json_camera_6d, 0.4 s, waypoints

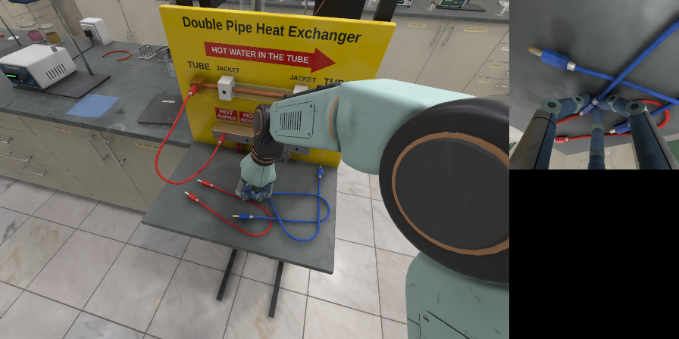R -14 67 640, -22 64 74, 9 76 -64, 10, tips 0 -16 146, 9 8 143, -4 10 141. Base. Head 14 49. Camera 1459, 0 -66 -75
{"arm": {"position": [-0.014, 0.067, 0.640], "rotation": [0.971, 0.070, 0.227, 0.094, 0.764, -0.639], "gripper": 0.010, "thumb": [0.000, -0.016, 0.146], "index": [0.009, 0.008, 0.143], "middle": [-0.004, 0.010, 0.141]}, "base": [0.000, 0.000, 0.000], "head": [0.249, 0.850]}

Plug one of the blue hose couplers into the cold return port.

{"arm": {"position": [-0.001, 0.043, 0.612], "rotation": [0.961, 0.270, 0.063, -0.171, 0.756, -0.631], "gripper": 0.000, "thumb": [0.000, 0.003, 0.137], "index": [-0.004, -0.003, 0.134], "middle": [0.005, -0.003, 0.134]}, "base": [0.000, 0.000, 0.000], "head": [0.249, 0.850]}
